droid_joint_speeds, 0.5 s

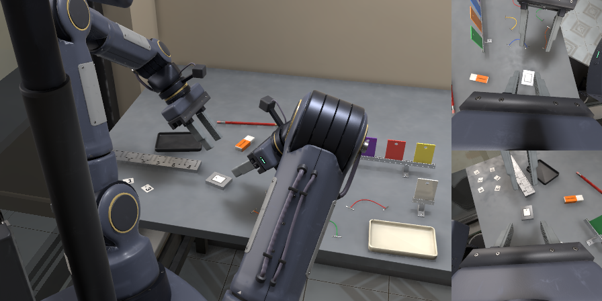R joints -37 56 -1 78 39 50 84, 413 245 87, -24 69 -69, 94 33 0, 58. L joints 25 6 -14 109 27 62 63, 383 337 114, 32 -53 -78, -89 -46 -4, 30. Torso joints 411. Camera -157 -536 789, 45 69 -57, 82 -57 -3

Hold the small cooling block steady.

[-0.08, 0.18, 0.00, -0.11, -0.03, -0.06, 0.03, 0.47, -0.08, 0.17, 0.05, -0.03, -0.14, -0.09, 0.05, 0.72, 0.000]
